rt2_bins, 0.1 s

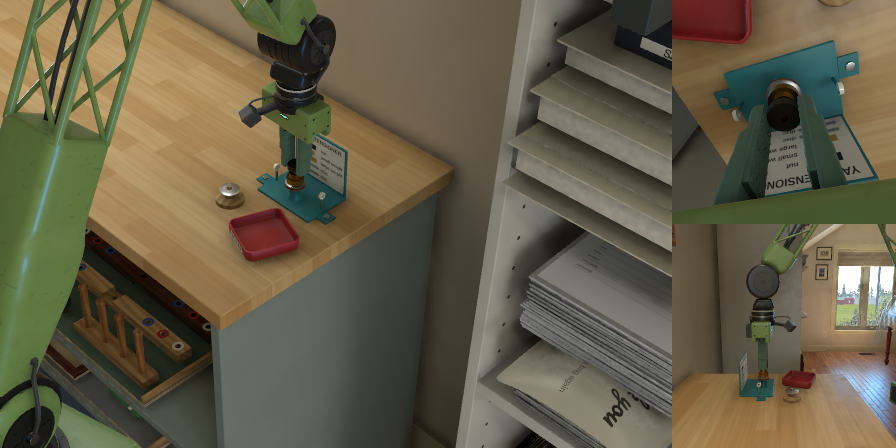R 684 -54 61, 0 0 -100, 26 97 0, 25. Camera -538 -833 1130, 67 39 -63, 52 -86 3

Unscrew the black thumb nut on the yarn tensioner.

0 128 128 128 128 128 122 169
